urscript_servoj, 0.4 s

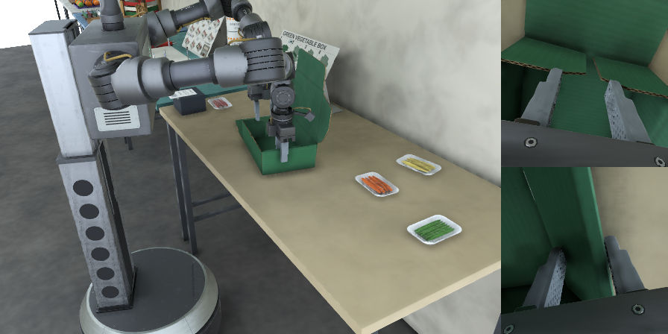R joints 102 22 -114 102 -66 8 -16, 515 -153 877, 0 7 -100, 11 -99 -7, 40. L joints 108 10 -115 101 -65 13 97, 504 87 909, 1 0 -100, 99 13 1, 44. Torso joints 688. Base. Camera 269 -1344 1517, 11 86 -49, 99 -14 -3
servoj([1.7872, 0.3853, -1.9819, 1.7876, -1.1436, 0.1431, -0.2849]) # right
rq_move(163) # right
servoj([1.8890, 0.1757, -2.0070, 1.7654, -1.1378, 0.2298, 1.7010]) # left
rq_move(152) # left
set_torso([0.688])
set_base([0.000, 0.000, 0.0000])

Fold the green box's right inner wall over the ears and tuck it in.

servoj([1.7323, 0.3358, -2.0227, 1.7416, -1.1530, 0.0822, -0.2877]) # right
rq_move(183) # right
servoj([1.8782, 0.1752, -2.0138, 1.7643, -1.1333, 0.2196, 1.6982]) # left
rq_move(147) # left
set_base([0.000, 0.000, 0.0001])
